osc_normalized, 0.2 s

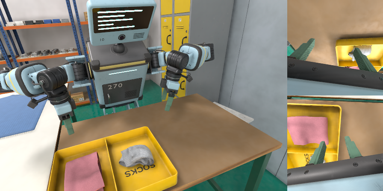R 481 -309 964, 0 0 -100, -97 -26 0, 50. L 477 123 971, -8 -24 -97, 95 -32 0, 100. Base. Camera 1073 -184 1333, -86 29 -43, 35 94 -6

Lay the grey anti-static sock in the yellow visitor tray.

done
